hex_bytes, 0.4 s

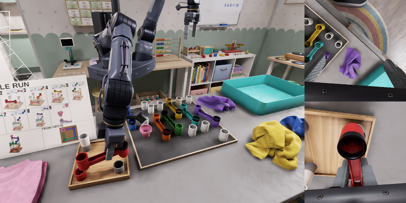R -145 413 366, -23 97 -10, 41 0 -91, 20. L 223 119 984, 0 100 0, 56 0 83, 110. Base. Camera 1298, 0 50 87, 100 -1 0

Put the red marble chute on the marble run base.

71B7EA8B58917E9A1CDB2800800800800800800000800800800
